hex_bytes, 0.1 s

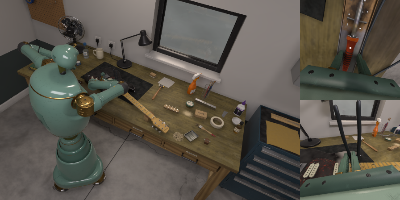R -169 1066 1305, 77 21 61, 64 -28 -71, 9. L -634 1200 1451, -1 100 0, -39 0 -92, 40. Base. Camera 1225, 8 69 72, 99 -12 0

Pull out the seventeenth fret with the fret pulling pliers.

800800800800800800FF28377FB6FA7F680B7D4923800800800
